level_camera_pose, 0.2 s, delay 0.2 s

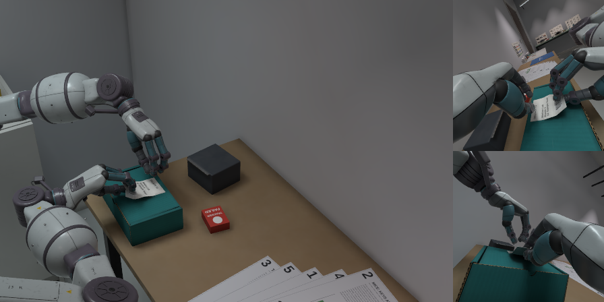R -271 1127 1383, 73 55 41, 60 -80 0, 0, tips 22 51 152, 30 66 154, 6 73 153. L -203 1103 1436, 19 92 -35, -69 38 62, 15, tips 22 -40 153, 30 -75 155, 6 -76 154. Base. Camera 1235, 0 59 81, 100 0 0
R432782596573555541560420500000t500500500i500500500m500500500 L449776609519592465431538562015t500500500i500500500m500500500 B500500500

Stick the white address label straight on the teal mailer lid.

R432783596571557542562422501000t501508497i500493497m500498499 L452783604520591465432539562015
